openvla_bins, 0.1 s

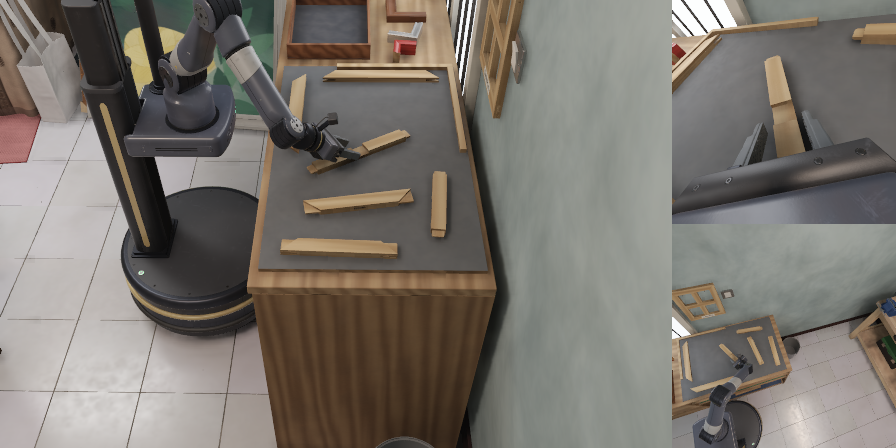R 37 -204 1856, 71 11 70, 49 63 -60, 52. Base. Camera 1253, -1 -69 -73

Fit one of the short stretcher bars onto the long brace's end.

123 129 115 128 131 131 122 128 128 128
